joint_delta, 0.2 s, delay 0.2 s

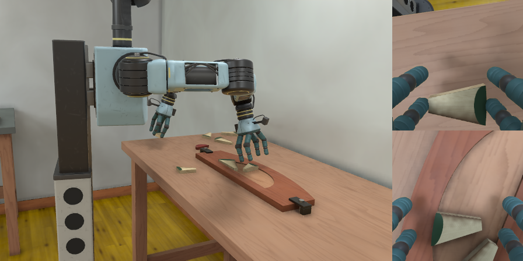R joints 92 8 -108 79 80 -85 -139, 511 -39 77, 18 -27 -95, -85 -53 -1, 87, tips 19 -52 131, 19 51 131, -19 52 131, -19 -52 131. L joints 65 102 -86 132 -89 88 122, 229 380 76, -34 -1 -94, -3 100 0, 56, tips 19 36 131, 19 -36 131, -19 -38 131, -19 38 131. Torso joints 723. Base. Camera -45 -1206 453, 27 94 -22, 96 -27 3

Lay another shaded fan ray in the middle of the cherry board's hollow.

R499499500498500500499501t500500500i500500500m500500500r500500500 L500499500499500500500501t500500500i500500500m500506499r500494500 B507499500
